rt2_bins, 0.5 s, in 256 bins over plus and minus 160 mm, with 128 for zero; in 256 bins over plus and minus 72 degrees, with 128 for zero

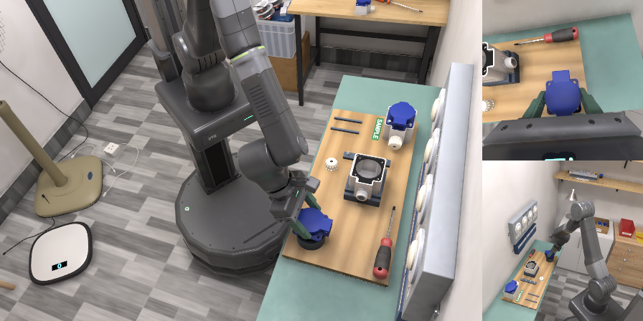R 593 -28 899, 35 28 -89, 57 -82 -3, 65. Base. Camera 1000 -320 1750, -60 23 -77, 52 84 -15

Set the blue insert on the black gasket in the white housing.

0 123 150 170 127 148 106 128 128 128 128
